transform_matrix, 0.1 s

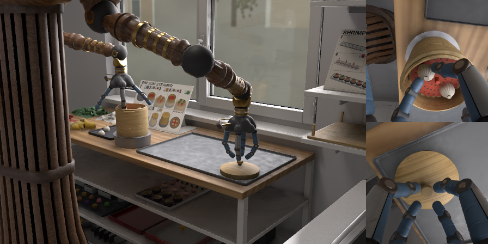R 456 -658 87, 0 0 -100, 97 25 0, 41, tips 0 -31 179, 31 0 179, 0 30 179, -30 0 179. L 530 49 204, 3 -3 -100, 74 67 0, 29, tips 0 24 179, 136 0 165, 0 -24 179, -136 0 165. Base. Camera -1127 -1369 670, 82 52 -25, 53 -85 0
right matrix: -0.250 0.968 0.004 0.456 0.968 0.250 0.000 -0.658 0.000 0.004 -1.000 0.087; gripper: 0.041; thumb: 0.000 -0.031 0.179; index: 0.031 0.000 0.179; middle: 0.000 0.030 0.179; ring: -0.030 0.000 0.179
left matrix: -0.670 0.742 0.026 0.530 0.742 0.670 -0.031 0.049 -0.040 -0.001 -0.999 0.204; gripper: 0.029; thumb: 0.000 0.024 0.179; index: 0.136 0.000 0.165; middle: 0.000 -0.024 0.179; ring: -0.136 0.000 0.165
base: 0.000 0.000 0.000

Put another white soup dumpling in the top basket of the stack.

left matrix: -0.670 0.742 0.029 0.531 0.741 0.670 -0.032 0.049 -0.044 0.000 -0.999 0.197; gripper: 0.014; thumb: 0.000 0.022 0.178; middle: 0.000 -0.020 0.178; ring: -0.136 0.000 0.166
